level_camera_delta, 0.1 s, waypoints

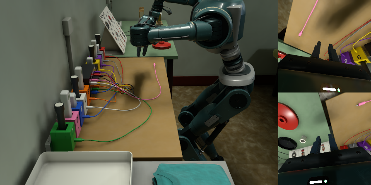R 79 458 1907, -22 98 3, -11 0 -99, 26. L 2 522 1588, -16 94 30, -88 0 -47, 26. Base. Camera 638, -1 43 90, 100 2 0

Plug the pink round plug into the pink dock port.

R500501500 L563531589500545500500 B500500500
